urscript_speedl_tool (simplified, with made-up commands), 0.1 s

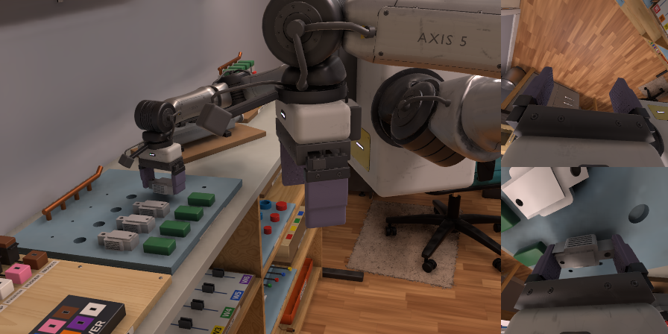R -239 519 1218, 0 100 0, -87 0 49, 82. L 52 237 518, 0 100 0, -16 0 99, 94. Base. Camera 1476, -2 37 93, 100 5 0

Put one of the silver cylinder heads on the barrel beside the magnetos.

right: speedl(in_tool([-0.062, 0.045, -0.030, 0.01, 0.00, 0.68]), a=5)
right: rq_move(60)
left: speedl(in_tool([0.000, 0.000, 0.000, 0.00, 0.00, 0.00]), a=5)
left: rq_move(0)
set_base([0.000, 0.000, 0.00])
